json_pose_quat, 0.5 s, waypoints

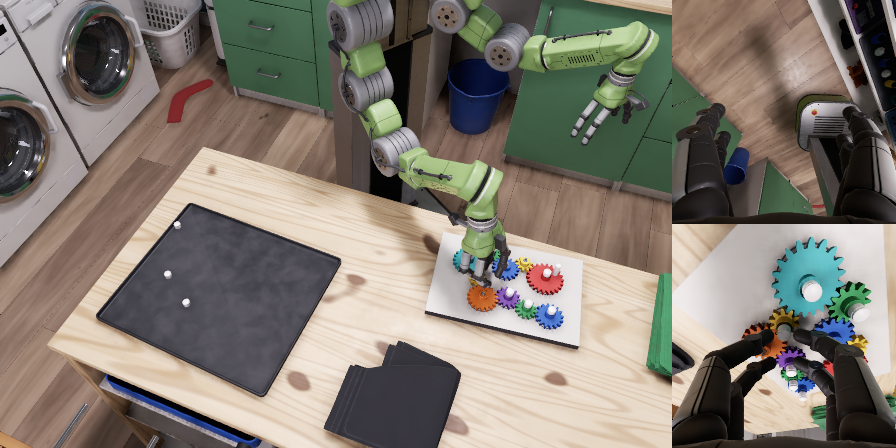R 579 -189 67, 25 5 -97, -19 98 0, 21, tips 18 -18 146, 18 18 146, -18 18 146, -18 -17 146. L 397 350 97, 0 0 -100, 0 -100 0, 126, tips 18 74 147, 18 -74 147, -18 -74 147, -18 74 147. Base. Camera 1037 -808 1148, -55 30 -78, 52 85 -4
{"right": {"position": [0.579, -0.189, 0.067], "rotation": [0.129, -0.096, 0.987, 0.011], "gripper": 0.021, "thumb": [0.018, -0.018, 0.146], "index": [0.018, 0.018, 0.146], "middle": [-0.018, 0.018, 0.146], "ring": [-0.018, -0.017, 0.146]}, "left": {"position": [0.397, 0.350, 0.097], "rotation": [0.000, -1.000, 0.000, 0.001], "gripper": 0.126, "thumb": [0.018, 0.074, 0.147], "index": [0.018, -0.074, 0.147], "middle": [-0.018, -0.074, 0.147], "ring": [-0.018, 0.074, 0.147]}, "base": [0.000, 0.000, 0.000]}

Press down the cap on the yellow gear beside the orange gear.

{"right": {"position": [0.579, -0.189, 0.079], "gripper": 0.008, "thumb": [0.018, -0.011, 0.146], "index": [0.018, 0.012, 0.146], "middle": [-0.018, 0.012, 0.146], "ring": [-0.018, -0.011, 0.146]}, "left": {"position": [0.398, 0.350, 0.097]}}
